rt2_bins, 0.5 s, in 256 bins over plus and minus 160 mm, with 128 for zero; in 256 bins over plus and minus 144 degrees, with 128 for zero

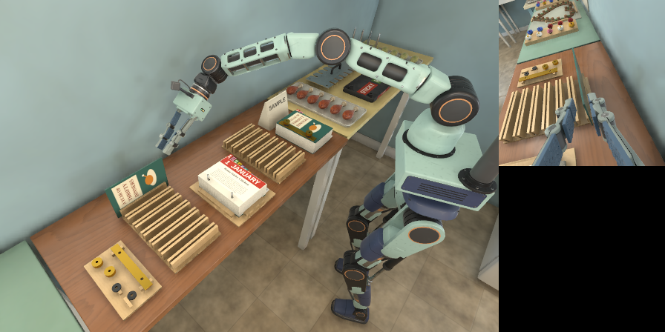R 789 289 164, 29 73 -62, 93 -37 0, 24. Base. Camera 317 851 744, 24 -68 -69, -94 -35 2

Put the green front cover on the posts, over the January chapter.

0 130 133 121 128 128 128 210 128 128 128
